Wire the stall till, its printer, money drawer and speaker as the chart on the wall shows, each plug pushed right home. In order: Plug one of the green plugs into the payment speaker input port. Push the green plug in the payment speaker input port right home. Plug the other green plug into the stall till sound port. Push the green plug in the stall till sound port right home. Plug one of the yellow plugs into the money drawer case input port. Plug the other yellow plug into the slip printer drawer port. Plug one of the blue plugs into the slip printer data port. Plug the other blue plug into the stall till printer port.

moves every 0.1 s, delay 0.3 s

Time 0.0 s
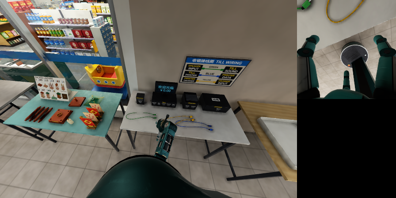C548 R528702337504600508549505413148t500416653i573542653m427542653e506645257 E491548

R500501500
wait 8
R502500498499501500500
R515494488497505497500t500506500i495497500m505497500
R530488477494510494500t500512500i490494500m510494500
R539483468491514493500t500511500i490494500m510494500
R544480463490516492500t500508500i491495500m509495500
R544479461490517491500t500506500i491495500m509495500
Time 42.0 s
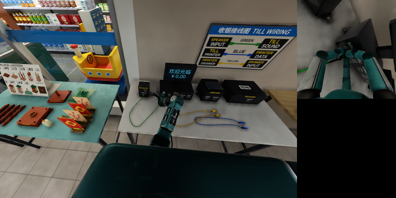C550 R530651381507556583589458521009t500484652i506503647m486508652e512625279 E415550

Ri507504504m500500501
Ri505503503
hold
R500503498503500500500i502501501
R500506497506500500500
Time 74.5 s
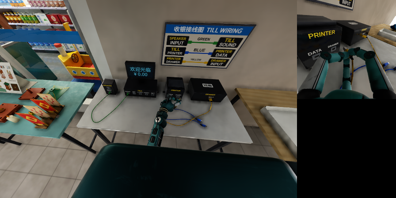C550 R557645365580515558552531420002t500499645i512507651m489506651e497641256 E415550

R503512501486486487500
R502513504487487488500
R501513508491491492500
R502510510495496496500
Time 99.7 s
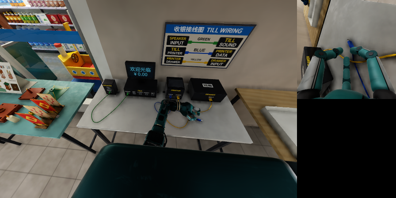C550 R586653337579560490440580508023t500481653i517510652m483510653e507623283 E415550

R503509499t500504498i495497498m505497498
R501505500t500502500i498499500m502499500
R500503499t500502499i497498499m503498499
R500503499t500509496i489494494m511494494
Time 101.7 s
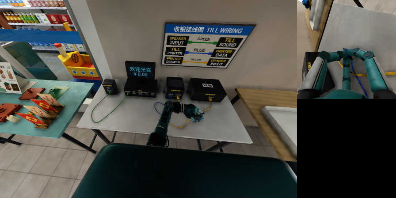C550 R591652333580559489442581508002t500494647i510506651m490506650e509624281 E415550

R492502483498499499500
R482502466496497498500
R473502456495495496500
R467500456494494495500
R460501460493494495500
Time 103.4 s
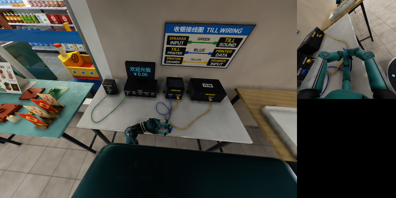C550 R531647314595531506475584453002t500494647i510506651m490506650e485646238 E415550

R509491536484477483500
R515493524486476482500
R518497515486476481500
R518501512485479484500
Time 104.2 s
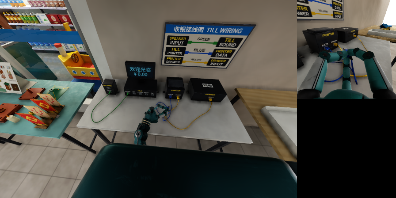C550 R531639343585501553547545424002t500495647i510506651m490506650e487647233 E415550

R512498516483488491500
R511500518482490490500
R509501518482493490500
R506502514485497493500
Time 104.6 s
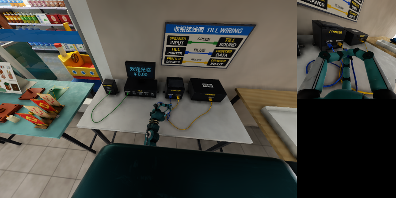C550 R537639349572504569567521429002t500495647i510506651m490506650e489647233 E415550

R504501508490499496500
hold
hold
R500501500500500500500
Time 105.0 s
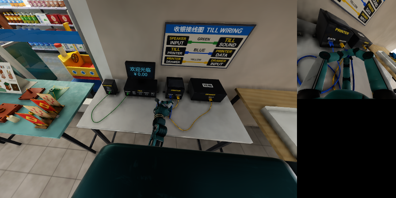C550 R540639356566513574575494434002t500495647i510506651m490506650e492645242 E415550

hold
B501500500
B508500500
B520500500
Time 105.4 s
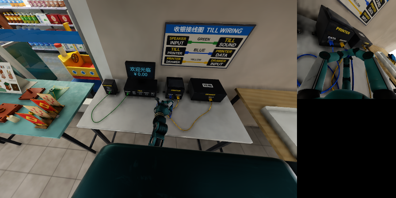C550 R541639357566515574575490435002t500495647i510506651m490506650e493645243 E415550

B534500500
B546500500
B554500499
B558500499
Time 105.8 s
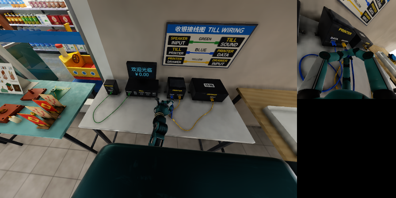C550 R540639357566516574575491435002t500495647i510506651m490506650e493645243 E415550

B559500499
B556500500
B548500500
B537500500
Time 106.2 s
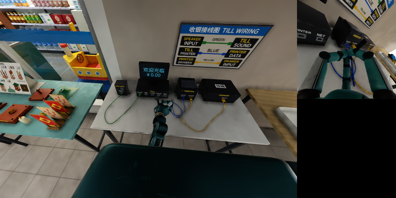C550 R541639357566515574575490435002t500495647i510506651m490506650e496645243 E415550

B524500499
hold
hold
hold
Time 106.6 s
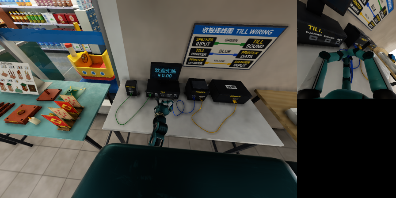C550 R541639357566515574575490435002t500495647i510506651m490506650e496645243 E415550

hold
hold
hold
hold
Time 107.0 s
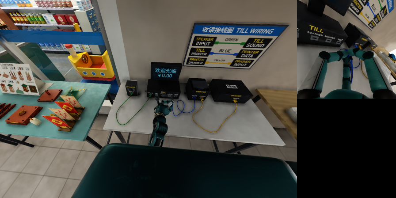C550 R540639357566515574575491435002t500495647i510506651m490506650e492645243 E415550

hold
hold
hold
R500512513
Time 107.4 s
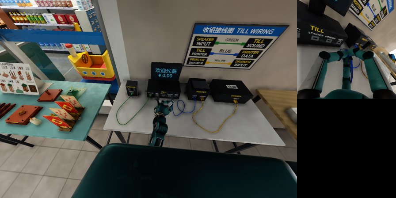C550 R541639357566515574575490435002t500495647i510506651m490506650e493645243 E415550

R501523526500499500500
R501528529
R500527526500500500500
R500521519
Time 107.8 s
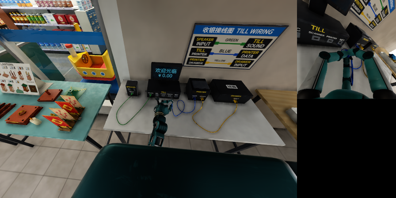C550 R541642361566515574575490435002t500495647i510506651m490506650e494645245 E415550

R500513513
R500507507
hold
hold
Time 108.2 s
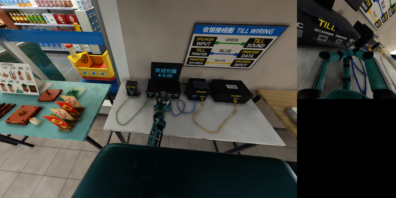C550 R541652371566515574575490435002t500495647i510506651m490506650e496642253 E415550

hold
R499500505
R498499511
R497498514499500500500
R498499513
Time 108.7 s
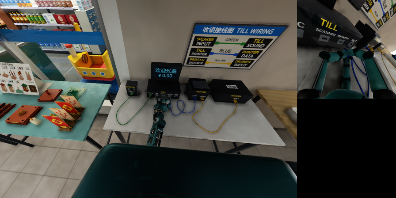C550 R541653372566515574576490435002t500495647i510506651m490506650e496642255 E415550

R500501509
R502503504
R503503502
R504503502
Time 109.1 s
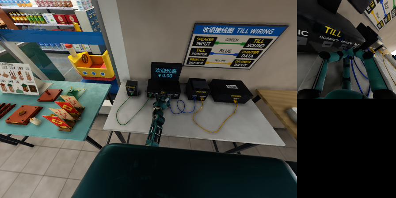C550 R540652377566516574575490435002t500495647i510506651m490506650e497640260 E415550

R502502503
R500501503
R500502503
R500503503499499499500t500511494m524487483
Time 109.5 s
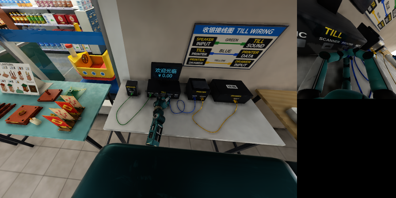C550 R541653379566516574576490435002t500495647i510506651m490506650e497639262 E415550

R500504502498499500500
R501505502497500500500
R501505503t500511493
hold
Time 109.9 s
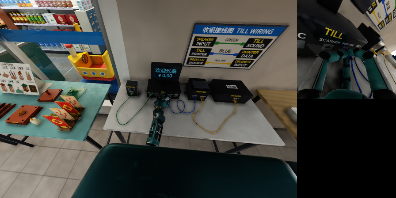C550 R542653380565516574576489436002t500495647i510506651m490506650e498638263 E415550

R500504502499500501500
hold
hold
R500505503
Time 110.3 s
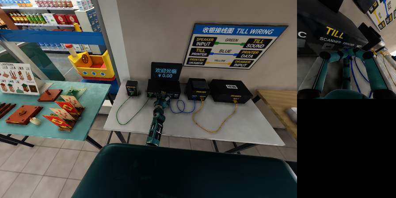C550 R542653380566517574575488436002t500495648i510506651m490506650e498638264 E415550

R500506504498499501500
R500506505
R501506507
R501506508
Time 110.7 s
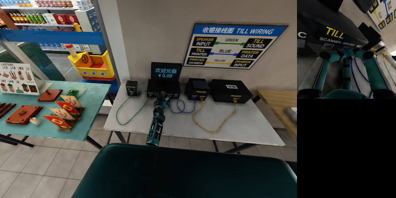C550 R542653380566517573575488435002t500495648i510506651m490506650e498638264 E415550

R501505509
R501505509
R501506508
R501505509t500510494i475487482m525487482
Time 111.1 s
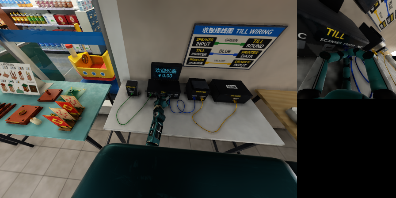C550 R542654382565518574576488436002t500495647i510506651m490506650e498637266 E415550

hold
R501505509
R501505509
hold
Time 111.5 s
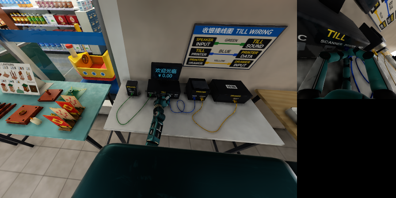C550 R542654383566518573576487436002t500496647i510506651m490506650e499637267 E415550

hold
R500503504
R500501501499500500500t500507496i481489488m518489488
R500500499t500502499i493496497m507496497
Rt500499500i501500500m499500500
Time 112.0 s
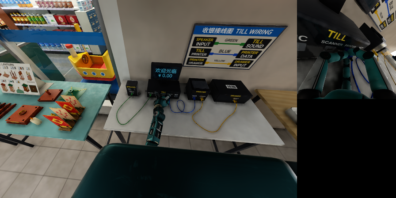C550 R542654383565518573576487436001t500497647i510506651m490506650e499637267 E415550

R500499499i501501500
R499498498t500498499i501501499m499500499
R495498493t500498500i502501500m499500499
R489497488t500497500i503502500m499501499
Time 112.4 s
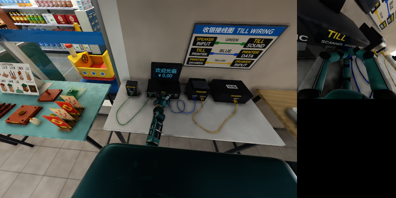C550 R541653382566518573575487436004t500495647i511507652m488507652e498637265 E415550

R486497483i502501500
R486498481t500497501
R490499484t500493503i502501501m498501501
R493499490t500492504m498501501
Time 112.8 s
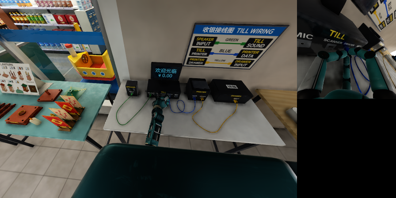C550 R538652378565519573576487436009t500493647i514508651m486508651e496639262 E415550

R497500495t500492504i503501501m497501501
R499501498m498501501
Rt500497502
Rt500498501
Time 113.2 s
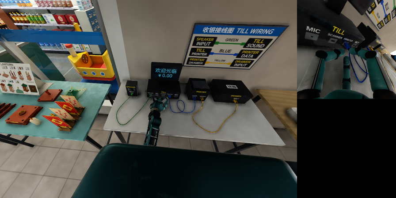C550 R534651372565519573576487436017t500485650i515509652m485509651e494642255 E415550

R500499498
R499489486
R497477471
R496468460
R496465456500500500500
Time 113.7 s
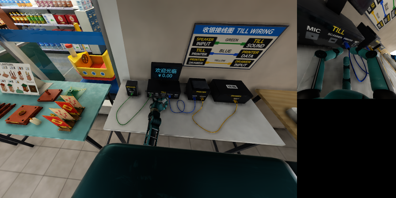C550 R534650371565519573576487436022t500481653i517510652m483510652e493642254 E415550

R497468459
R498474467
R499483477
R500490486
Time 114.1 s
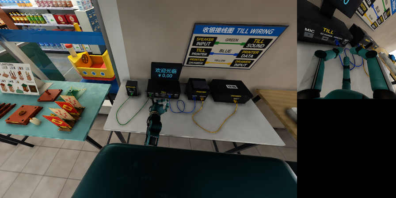C550 R532637356565519574576487436022t500480653i517510652m483510652e491645242 E415550

R500495494
hold
hold
hold
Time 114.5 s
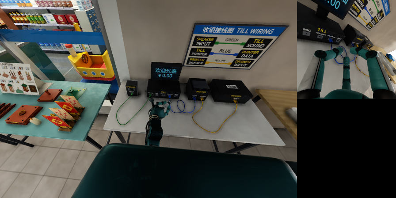C550 R532629345565519574576487436022t500480653i517510652m483510652e489646236 E415550

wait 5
R500501499
hold
hold
hold
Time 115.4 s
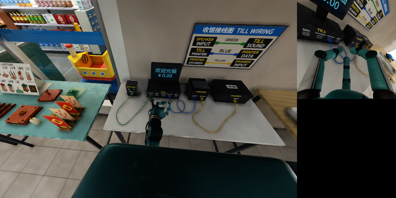C550 R532628345565519573576487436022t500480653i517510652m483510652e489646235 E415550

hold
hold
hold
hold
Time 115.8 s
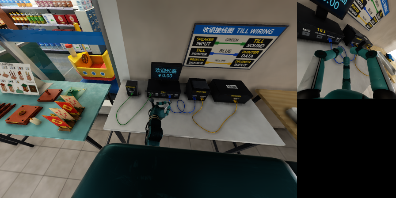C550 R532628344565519573576487436022t500480653i517510652m483510652e489646235 E415550

done
